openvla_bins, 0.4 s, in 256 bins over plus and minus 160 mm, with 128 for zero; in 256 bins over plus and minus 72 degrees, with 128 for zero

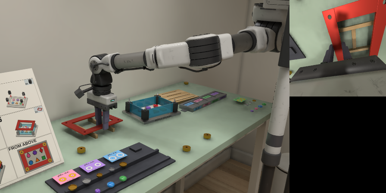R -153 102 1147, -2 95 31, -74 -23 64, 26. Base. Camera 499, 3 -95 -32

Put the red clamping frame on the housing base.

160 88 139 128 131 129 37 128 128 128
